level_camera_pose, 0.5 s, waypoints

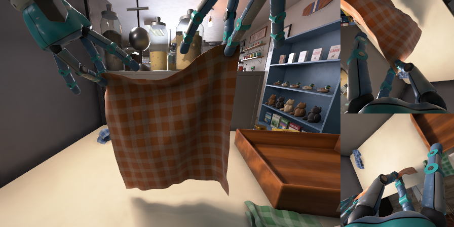R 99 -41 246, 1 84 54, 7 54 -84, 0, tips 0 -6 125, 83 0 119, 0 2 126, -75 0 122. L -137 14 278, 38 84 38, -8 44 -90, 0, tips 0 2 124, 78 0 121, 0 -6 127, -76 0 122. Base. Head 9 17. Camera 316, 0 30 96, 100 0 0
R525490312501584554507554416000t500500500i500500500m500500500r500500500 L466504320538584538492544410000t500500500i500500500m500500500r500500500 B500500500 E500500

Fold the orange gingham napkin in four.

R525497311505591542493542410000t500519488i501500499m500473483 L463501320516591538489540409000t500484489m500527483 B499500500
